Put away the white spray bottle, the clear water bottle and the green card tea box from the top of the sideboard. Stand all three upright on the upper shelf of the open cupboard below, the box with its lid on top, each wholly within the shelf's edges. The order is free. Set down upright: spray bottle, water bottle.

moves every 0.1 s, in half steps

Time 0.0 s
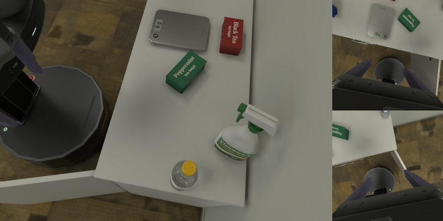C566 R434604302500600500482500402110e355524327 L464604397500600500482500402110e393528443

R497498501 L497498501
R505504494500498496500
R520512483498496490500
R537526469497492483500
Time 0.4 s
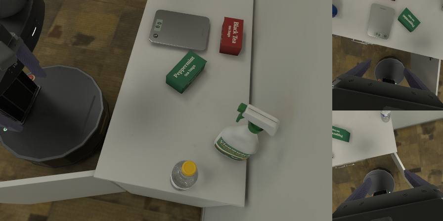C566 R438606300505600499484500401110e355524326 L464604397500600500482500402110e393528443

R553538455496490476500
R568544444497488470500 L498500499
R574548440497486465500
R576550441498484463500
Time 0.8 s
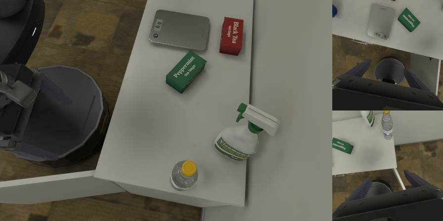C566 R452617287527596499494501400110e357525314 L464604397500600500482500402110e393528443

R577548442498486463500
R580548446498486463500
R582550451501486462500
R587550458501490462500e516558394
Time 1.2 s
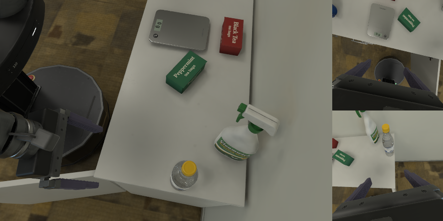C566 R470628276551586503505501400110e360532293 L464604397500600500482500402110e393528443

R590548466502492461500
R592546476502494461500
R588548483501496462500
R580542491503498466500
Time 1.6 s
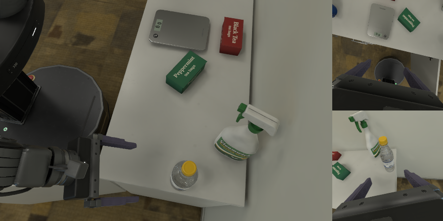C566 R490639270572569507510500401110e367548273 L464604397500600500482500402110e393528443

R569534491503500470500
R550526493501500476500
R535518497499500484500
R519508498500500491500
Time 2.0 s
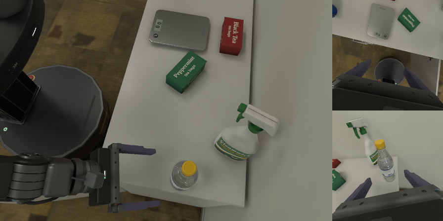C566 R501645269581558508510500401110e372561265 L464604397500600500482500402110e393528443

R506500501
hold
hold
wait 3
R496496503
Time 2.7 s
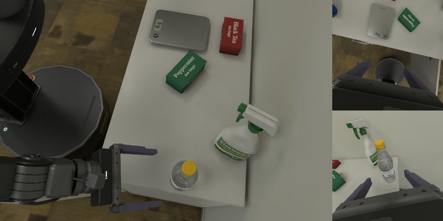C566 R501645269581557508510500401110e373562264 L464604397500600500482500402110e393528443

hold
hold
hold
R518504504501498498500
